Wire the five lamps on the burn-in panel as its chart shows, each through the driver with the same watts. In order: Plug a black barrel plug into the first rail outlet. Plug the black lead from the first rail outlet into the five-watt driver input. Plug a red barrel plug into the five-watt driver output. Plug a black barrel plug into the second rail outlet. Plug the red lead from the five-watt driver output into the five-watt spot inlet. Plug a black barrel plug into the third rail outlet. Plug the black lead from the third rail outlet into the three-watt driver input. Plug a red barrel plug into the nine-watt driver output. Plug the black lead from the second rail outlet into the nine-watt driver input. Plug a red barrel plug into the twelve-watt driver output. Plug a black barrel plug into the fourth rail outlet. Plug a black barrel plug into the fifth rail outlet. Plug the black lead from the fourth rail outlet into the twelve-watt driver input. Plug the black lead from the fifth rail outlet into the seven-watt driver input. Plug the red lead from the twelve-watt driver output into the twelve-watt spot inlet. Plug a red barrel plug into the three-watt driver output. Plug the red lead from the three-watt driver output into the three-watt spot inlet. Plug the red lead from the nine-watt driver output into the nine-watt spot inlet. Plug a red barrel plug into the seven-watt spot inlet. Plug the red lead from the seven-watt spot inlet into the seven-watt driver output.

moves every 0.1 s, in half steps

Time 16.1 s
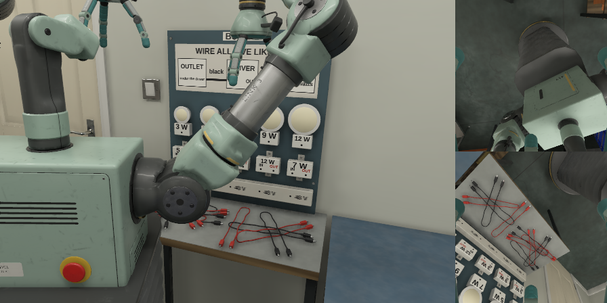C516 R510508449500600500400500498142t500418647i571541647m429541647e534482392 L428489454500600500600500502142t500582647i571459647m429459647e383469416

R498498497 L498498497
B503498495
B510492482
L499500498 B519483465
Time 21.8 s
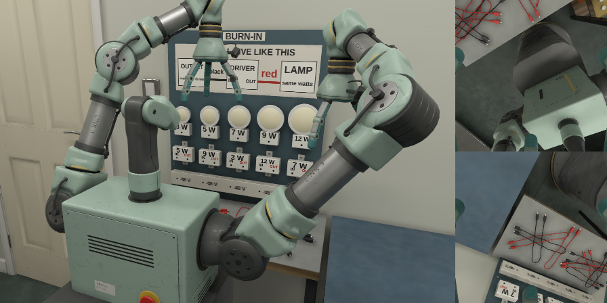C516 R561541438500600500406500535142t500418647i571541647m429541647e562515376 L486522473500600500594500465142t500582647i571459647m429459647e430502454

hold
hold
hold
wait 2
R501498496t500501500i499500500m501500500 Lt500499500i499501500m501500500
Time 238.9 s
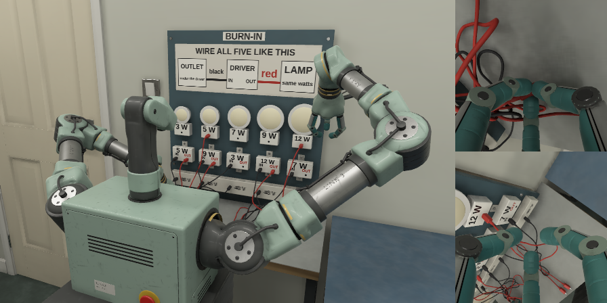C516 R573549491519583552473556421023t500481647i517510646m483510647e581534402 L450634525523588542465548419005t500509645i509498646m488493647e371556509

L489490459470500517500
L492490460473500514500
L491492463479500512500
L493494469486500507500
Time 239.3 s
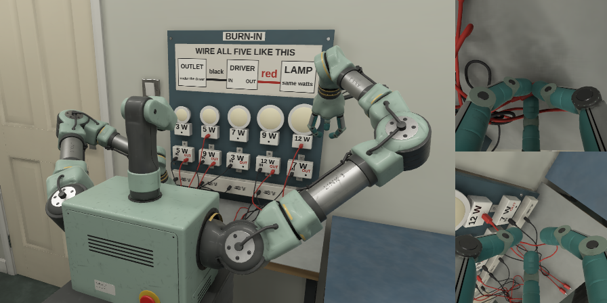C516 R573549491519583552473556421023t500481647i517510646m483510647e581534402 L449633519516595528462532413005t500509645i509498646m488493647e373553508

hold
L496498489
L497498497498500501500
hold
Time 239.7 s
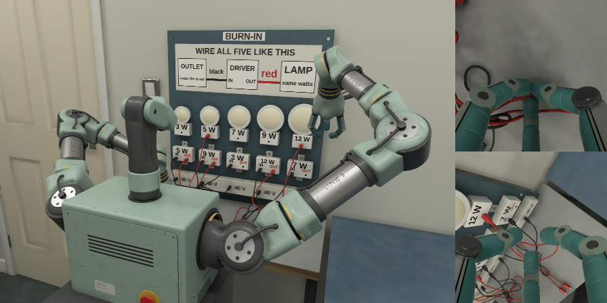C516 R573549491519583552473556421023t500481647i517510646m483510647e581534402 L448632517514596525461528412005t500509645i509498646m488493647e374552508

L497498499
L499498496
L501500485497498499500
L504500471495494498500
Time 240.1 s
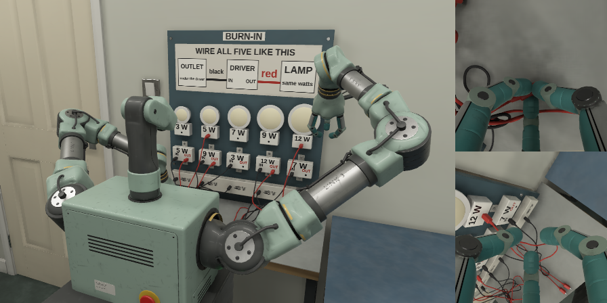C516 R573549491519583552473556421023t500481647i517510646m483510647e581534402 L448632516514596524461528412005t500509645i509498646m488493647e374552508

L509502454487486494500
L513502442480476492500
L514504433471464489500
L514504429462456488500
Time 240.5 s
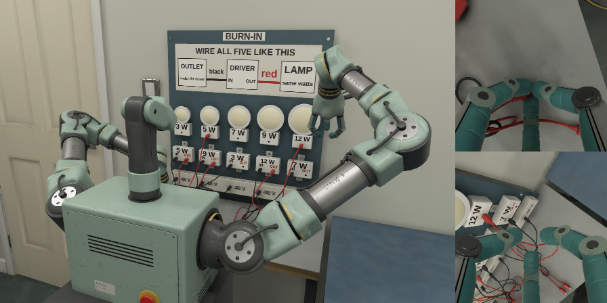C516 R573549491519583552473556421023t500481647i517510646m483510647e581534402 L450633508515597517472521406005t500509645i509498646m488493647e375554510

L516504426455448489500
L516502426451444488500
L518502425448442491500e498536511
L516500428447440496500e498538511
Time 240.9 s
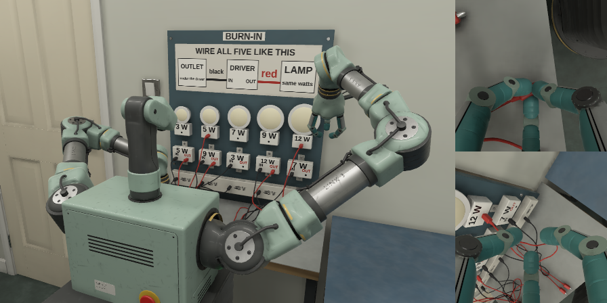C516 R573549491519583552473556421023t500481647i517510646m483510647e581534402 L453634496519598497502497400005t500509645i509498646m488493647e375560512

L520500439447442500500e503538514
L520500456446444505500
L515500495451448505500
L508502529455454506500
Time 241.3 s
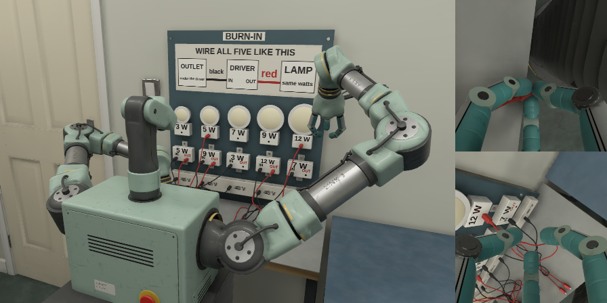C516 R573549491519583552473556421023t500481647i517510646m483510647e581534402 L456634488522595476532470410005t500509645i509498646m488493647e375565513

L503508548466466506500
L498512548474476505500
L498518535484486504500
L497520522491490503500m524514483
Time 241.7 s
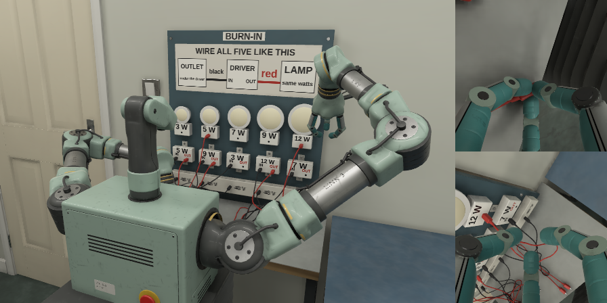C516 R573549492519583552473556421023t500481647i517510646m483510647e582534402 L456636494524591465546458422005t500509645i509498646m488493647e373571514

Lt500491495i484506489m518511488
L499508504t500502499i497498497m505503496
Lt500508501i507492501m496496500
Lt500509502i509491502m495494501
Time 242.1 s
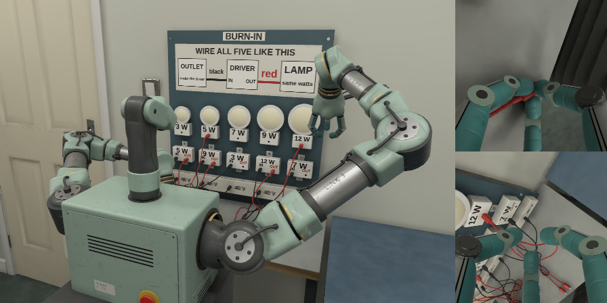C516 R573549491519583553473556421023t500481647i517510646m483510647e582534402 L456637496524590463549456425007t500512645i510499644m487495646e373572514

Lt500509503i510490503m495493502
Lt500504501i507492502m496495501
Lt500501500i502497501
Lt500499500i501497501
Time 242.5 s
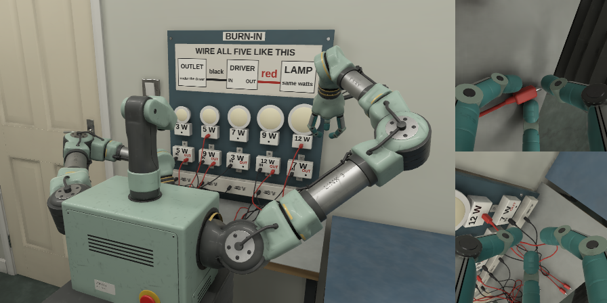C516 R573549491519583552473556421023t500481647i517510646m483510647e582534402 L457638496524590463549456425024t500521647i518490646m483490646e373572514

Lt500499500
Lm499499501
L497498499
L498496501
